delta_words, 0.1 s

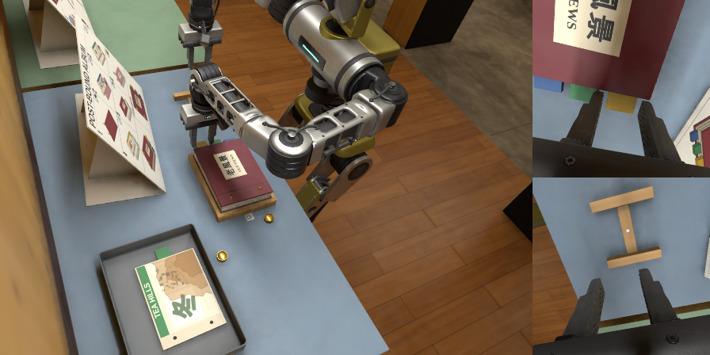R -73 764 1047, 0 100 0, -90 0 -44, 39. L -37 837 809, 0 100 0, -90 0 -44, 39. Base. Camera 906, 12 76 64, 99 -16 0

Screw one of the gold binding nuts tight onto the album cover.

R right 0 tipaway 0 L right 13 up 17 near 28 B500500500
